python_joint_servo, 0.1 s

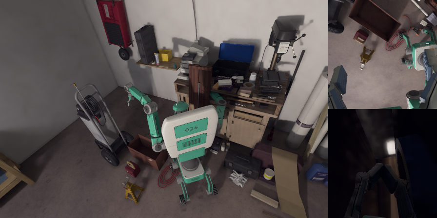R joints 87 42 95 47 -6 23 26, 859 -577 55, 95 -30 1, 14 38 -91, 0. L joints 156 -9 -39 64 22 -101 -30, 481 404 269, 0 0 -100, 0 -100 0, 116. Torso joints 10. Base. Camera -937 235 1332, 75 -6 -66, -23 -96 -16
right.servo_j([1.513, 0.732, 1.653, 0.821, -0.106, 0.396, 0.462])
right.gripper.move(0.000)
left.servo_j([2.724, -0.151, -0.682, 1.109, 0.382, -1.770, -0.523])
left.gripper.move(0.116)
torso.move(0.010)
base.move(0.000, 0.000, 0.000)

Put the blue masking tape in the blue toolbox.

right.servo_j([1.508, 0.842, 1.643, 1.013, -0.091, 0.485, 0.459])
